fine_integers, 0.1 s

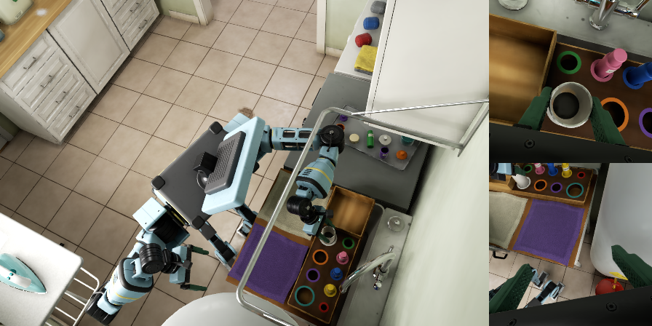R 340 -252 317, 42 40 -82, 69 -73 0, 110. L 539 181 108, 55 17 -82, 30 -95 0, 52. Base. Camera 800 -235 1596, -43 25 -87, 71 68 -16
33977,-25177,31709,-25988,-10379,-8262,11000,53875,18108,10789,-28818,-4430,-9090,5151,0,0,0

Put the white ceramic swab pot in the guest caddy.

33975,-25174,31714,-25989,-10382,-8264,11000,53874,18107,10088,-28812,-4426,-9100,4766,-3,-3,0
